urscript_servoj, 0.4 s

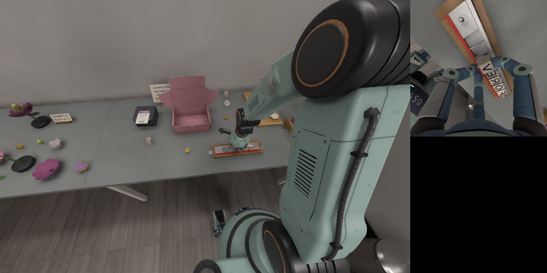R joints -2 23 128 1 22 58, 361 13 55, 0 1 -100, 53 -85 -1, 19, tips 0 -8 146, 31 18 148, -7 4 146. Torso joints 283. Base. Head -6 57. Camera 41 203 700, 54 -5 -84, -10 -100 0
servoj([-0.0274, 0.3996, 2.2304, 0.0167, 0.3849, 1.0202])
rq_move(222)
set_thumb([0.000, -0.008, 0.146])
set_index([0.031, 0.018, 0.148])
set_middle([-0.007, 0.004, 0.146])
set_torso([0.283])
set_base([0.000, 0.000, 0.0000])
set_head([-0.0978, 1.0017])

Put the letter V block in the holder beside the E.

servoj([-0.0219, 0.4267, 2.2215, 0.0383, 0.3758, 0.9875])
rq_move(248)
set_thumb([0.000, -0.006, 0.145])
set_index([0.029, 0.017, 0.147])
set_middle([-0.005, 0.003, 0.145])
